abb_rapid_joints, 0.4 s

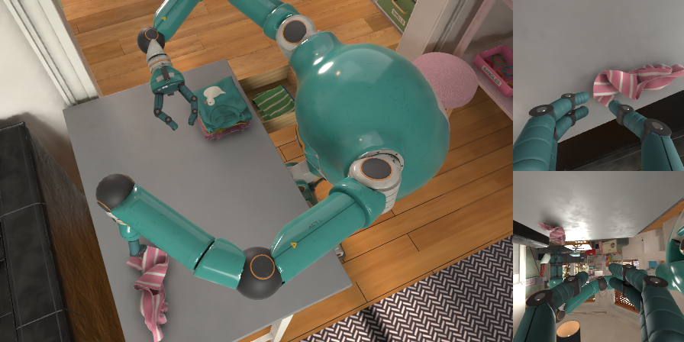R joints 101 93 -66 113 -15 51 8, 463 -110 897, -11 93 -35, -99 -11 0, 28, tips 0 -23 146, 12 22 146, -12 22 147. L joints 123 55 -69 76 94 -100 -63, 617 148 832, 0 0 -100, 39 92 0, 28, tips 0 23 145, 12 -21 146, -12 -22 147. Torso joints 272. Base. Camera 480 542 1740, -16 -47 -87, -95 30 2
T_ROB_R: MoveAbsJ [100.6,92.8,-66.2,112.8,-15.2,51.4,8.4], vmax, fine, tool0;
T_ROB_R: g_MoveTo 28.0;
T_ROB_R: Set_thumb [0.0,-23.2,145.5];
T_ROB_R: Set_index [11.5,21.7,146.3];
T_ROB_R: Set_middle [-11.5,22.2,146.8];
T_ROB_L: MoveAbsJ [122.8,54.5,-68.7,76.2,94.3,-99.7,-63.0], vmax, fine, tool0;
T_ROB_L: g_MoveTo 27.6;
T_ROB_L: Set_thumb [0.0,23.1,145.4];
T_ROB_L: Set_index [11.5,-21.5,146.4];
T_ROB_L: Set_middle [-11.5,-21.8,146.6];
Set_torso [272.0];
Set_base [0.0,0.0,0.0];

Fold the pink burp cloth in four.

T_ROB_R: Set_thumb [0.0,-23.3,145.5];
T_ROB_R: Set_index [11.5,21.8,146.3];
T_ROB_R: Set_middle [-11.5,22.3,146.7];
T_ROB_L: MoveAbsJ [123.2,51.6,-71.2,70.0,94.1,-97.6,-48.7], vmax, fine, tool0;
T_ROB_L: g_MoveTo 27.4;
T_ROB_L: Set_thumb [0.0,23.1,145.3];
T_ROB_L: Set_index [11.5,-21.6,146.3];
T_ROB_L: Set_middle [-11.5,-21.9,146.6];
Set_base [-0.1,-0.1,0.0];
